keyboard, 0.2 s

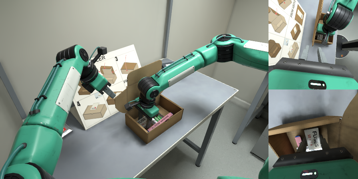R 47 623 594, -5 100 7, -63 -9 77, 44. L -97 417 552, 41 85 34, 64 0 -77, 31. Base. Camera 646, 0 59 81, 100 0 0

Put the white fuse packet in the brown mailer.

R> a1 z15
